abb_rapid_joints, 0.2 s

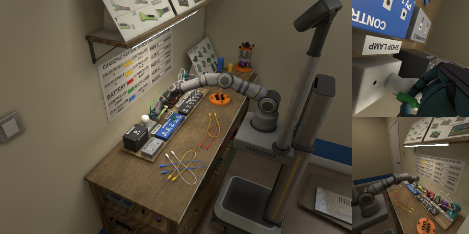R joints 1 67 22 52 47 39 -163, 695 229 112, 78 24 -58, -38 92 -12, 2, tips 15 28 90, 15 47 92, 6 38 53. Torso joints 573. Base. Camera -6 1222 1002, 37 -71 -60, -89 -46 0
MoveAbsJ [0.7,66.6,21.8,52.0,46.7,38.9,-163.3], vmax, fine, tool0;
g_MoveTo 1.8;
Set_thumb [15.2,28.0,90.3];
Set_index [15.4,46.9,91.7];
Set_middle [5.5,37.9,52.5];
Set_torso [573.1];
Set_base [0.0,0.0,0.0];

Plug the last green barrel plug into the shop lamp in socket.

MoveAbsJ [0.8,66.6,21.9,52.2,46.8,38.7,-163.5], vmax, fine, tool0;
g_MoveTo 0.0;
Set_thumb [16.3,32.4,88.9];
Set_index [16.8,41.7,88.7];
Set_middle [5.6,38.0,52.4];
